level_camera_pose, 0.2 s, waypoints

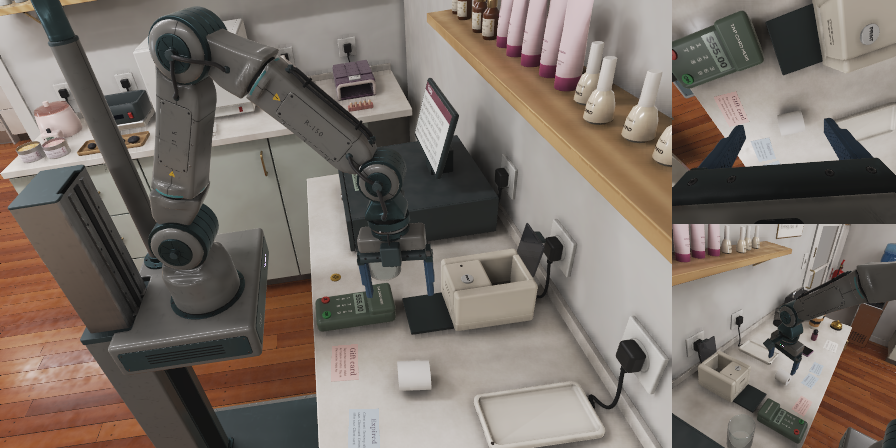R 35 599 612, 5 99 -14, 98 -8 -16, 98. Camera 767, -8 58 81, 99 13 0
R509650403505599486598492484098

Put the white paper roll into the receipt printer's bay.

R510657396502595470599495490095
